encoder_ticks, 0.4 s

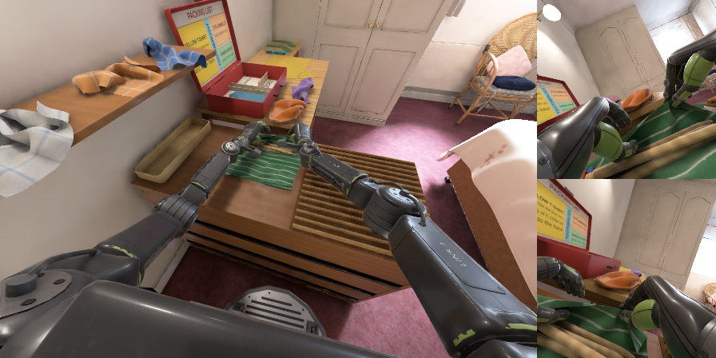R joints 66 0 -83 39 -25 -23 122, 753 58 753, 58 41 -70, 79 -8 60, 0, tips 14 42 125, 21 51 126, 4 49 126, -12 47 122, -27 49 109. L joints 44 16 -26 50 100 -11 -60, 753 168 736, 65 -37 -66, -69 7 -72, 28, tips 15 -25 124, 21 -68 125, 4 -69 125, -12 -69 122, -28 -71 109. Torso joints 269. Base. Head 12 50. Camera 99 17 1233, 63 13 -77, 21 -98 0
2803,2044,1099,2491,1767,1784,3437,0,14,42,125,21,51,126,4,49,126,-12,47,122,-27,49,109,2546,2226,1748,2620,3188,1922,1364,28,15,-25,124,21,-68,125,4,-69,125,-12,-69,122,-28,-71,109,269,0,0,2048,2184,2617

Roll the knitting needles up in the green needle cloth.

2803,2044,1100,2491,1766,1784,3438,0,17,61,117,21,40,121,5,43,123,-12,47,122,-28,49,109,2562,2200,1789,2577,3209,1896,1298,27,15,-26,124,21,-67,125,4,-68,125,-12,-69,122,-27,-71,109,269,0,0,2048,2182,2617
